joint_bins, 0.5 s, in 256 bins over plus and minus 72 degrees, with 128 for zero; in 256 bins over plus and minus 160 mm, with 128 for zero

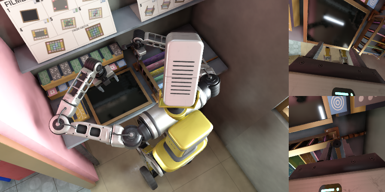R joints 71 24 -62 83 -118 103 145, 533 -125 936, 15 -3 -99, 99 -8 15, 35. L joints 97 50 -78 112 108 -94 65, 388 149 1048, -2 -21 -98, 0 -98 21, 85. Torso joints 392. Base. Camera -210 321 2049, 38 -25 -89, -57 -82 -1

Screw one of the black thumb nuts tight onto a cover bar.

128 128 128 128 128 128 131 80 128 128 128 128 128 128 128 198 128 128 128 128
